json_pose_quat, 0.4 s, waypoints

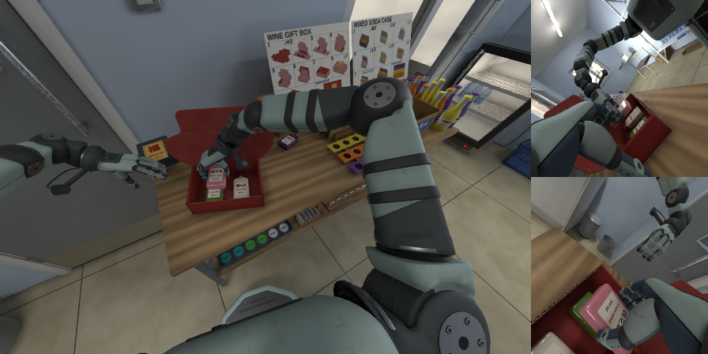R 515 32 917, 0 0 -100, 20 98 0, 51, tips 12 7 104, 18 71 105, 3 72 105, -11 72 102. L 517 216 955, -5 -34 -94, 16 92 -35, 81, tips 13 11 103, 18 -89 104, 3 -90 105, -10 -90 102. Base. Camera 128 -19 1367, 59 -18 -79, -28 -96 0
{"right": {"position": [0.515, 0.032, 0.917], "rotation": [0.001, 0.101, 0.995, 0.000], "gripper": 0.051, "thumb": [0.012, 0.007, 0.104], "index": [0.018, 0.071, 0.105], "middle": [0.003, 0.072, 0.105], "ring": [-0.011, 0.072, 0.102]}, "left": {"position": [0.517, 0.216, 0.955], "rotation": [0.010, -0.083, -0.981, 0.176], "gripper": 0.081, "thumb": [0.013, 0.011, 0.103], "index": [0.018, -0.089, 0.104], "middle": [0.003, -0.090, 0.105], "ring": [-0.010, -0.090, 0.102]}, "base": [0.000, 0.000, 0.000]}

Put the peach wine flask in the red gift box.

{"right": {"position": [0.520, 0.060, 0.854], "rotation": [0.004, 0.078, 0.997, 0.002], "gripper": 0.037, "thumb": [0.014, 0.035, 0.099], "index": [0.017, 0.057, 0.104], "middle": [0.003, 0.063, 0.103], "ring": [-0.010, 0.068, 0.102]}, "left": {"position": [0.516, 0.215, 0.955], "rotation": [0.010, -0.084, -0.981, 0.174], "index": [0.018, -0.089, 0.105]}, "base": [0.000, 0.000, 0.001]}
